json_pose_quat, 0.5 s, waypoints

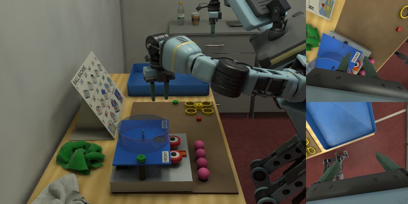R 380 -486 291, 0 0 -100, 0 -100 0, 110. L 581 248 215, 0 0 -100, -92 -38 0, 40. Base. Camera 413 1374 728, 15 -89 -42, -99 -16 -3
{"right": {"position": [0.380, -0.486, 0.291], "rotation": [0.001, -1.000, 0.000, 0.002], "gripper": 0.110}, "left": {"position": [0.581, 0.248, 0.215], "rotation": [0.001, 0.832, -0.555, 0.000], "gripper": 0.040}, "base": [0.000, 0.000, 0.000]}

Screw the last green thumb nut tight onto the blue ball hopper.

{"left": {"position": [0.569, 0.066, 0.167], "rotation": [0.001, 0.721, -0.693, 0.003]}}
